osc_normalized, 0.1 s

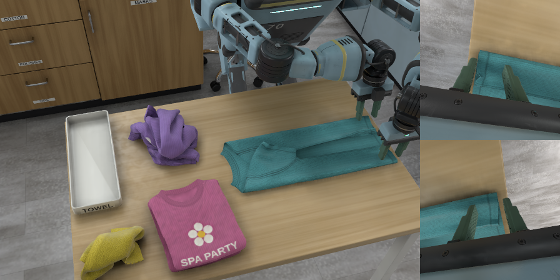R 464 162 812, 19 0 -98, -1 100 0, 43. L 626 156 811, 0 0 -100, -1 -100 0, 44. Base. Camera 1322 -571 1828, -64 17 -75, 24 97 1

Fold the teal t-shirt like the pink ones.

[0.000, 0.000, 0.000, 0.000, 0.000, 0.000, 0.22, 0.000, 0.000, 0.000, 0.000, 0.000, 0.000, 0.21, 0.000, 0.000, 0.000]
